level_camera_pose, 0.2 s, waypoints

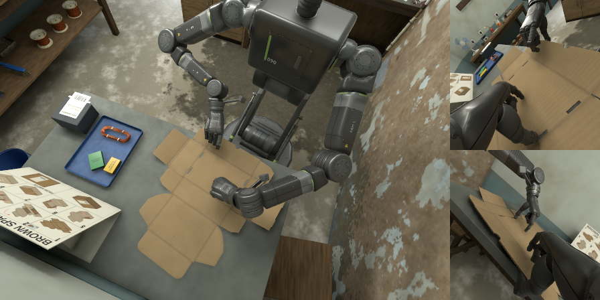R 6 889 428, -2 91 -40, -5 -41 -91, 29, tips 17 16 107, 16 77 108, 6 44 74, -10 40 66, -22 39 60. L 30 884 222, -2 100 -1, 74 1 -67, 54, tips 12 0 124, 13 -92 125, 6 -46 63, -10 -43 56, -22 -42 51. Base. Camera 900, 4 91 41, 100 -4 0
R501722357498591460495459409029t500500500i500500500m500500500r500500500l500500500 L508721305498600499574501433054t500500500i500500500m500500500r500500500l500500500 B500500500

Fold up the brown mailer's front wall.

R500716353499591459497459409028t499502499l501500499 L509726306500600500574500432039t503487501i503509501
